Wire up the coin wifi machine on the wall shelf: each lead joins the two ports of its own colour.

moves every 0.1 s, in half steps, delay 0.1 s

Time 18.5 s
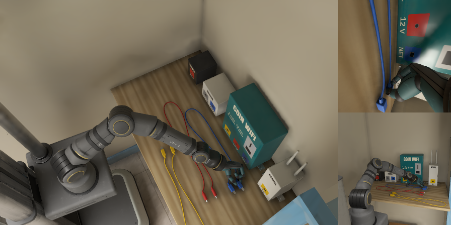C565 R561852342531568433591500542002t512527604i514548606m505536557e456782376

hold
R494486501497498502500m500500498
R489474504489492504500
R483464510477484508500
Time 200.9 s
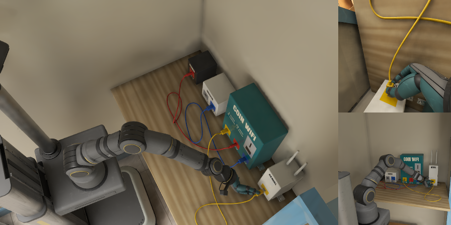C565 R576844329596503471497600500001t514529604i513549605m506538553e468774357

R507496505i507467479
R510496506m500500499
R513496506
R517496509
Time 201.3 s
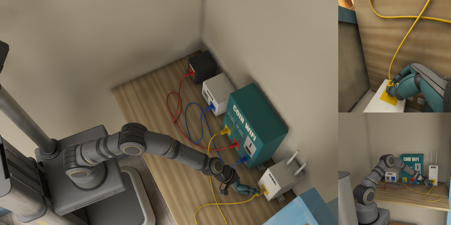C565 R576844329596503471497600500000t515530604i514549605m506538553e468774356

R518496511
R518496508
R520496511
R521496513
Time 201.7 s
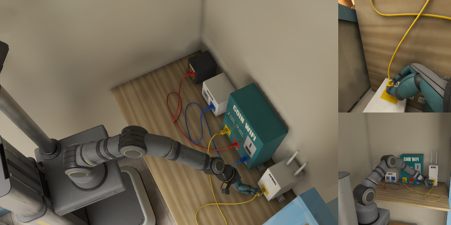C565 R577843329596503471496600500000t515530604i514549605m506538552e469775353

hold
R520496514
hold
hold
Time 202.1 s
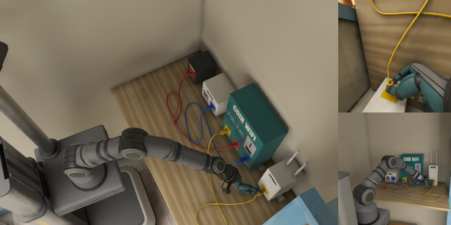C565 R578843330595504470496600499000t516531604i514549605m506538552e469775353

hold
hold
R516498512t503537476i508463473
R514500513t503538475i508462472
R513500515
